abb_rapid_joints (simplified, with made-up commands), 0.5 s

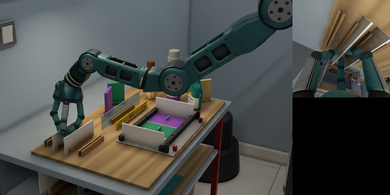R joints 17 44 60 3 -62 -161, 677 -138 927, 15 23 -96, -86 52 -1, 20, tips 0 -17 153, 18 10 152, -16 9 153. Torso joints 702. Base. Camera 489 1038 1519, -6 -92 -38, -100 6 0
MoveAbsJ [17.2,44.4,60.2,3.1,-61.8,-160.6], v10, fine, tool0;
g_MoveTo 20.5;
Set_thumb [0.0,-17.2,152.7];
Set_index [17.6,10.1,152.3];
Set_middle [-15.7,9.1,152.9];
Set_torso [701.7];
Set_base [0.0,0.0,0.0];

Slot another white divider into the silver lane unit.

MoveAbsJ [17.2,44.3,60.1,3.1,-61.6,-160.6], v10, fine, tool0;
g_MoveTo 5.8;
Set_thumb [0.0,-11.1,152.0];
Set_index [10.4,6.3,152.4];
Set_middle [-10.9,5.8,152.2];
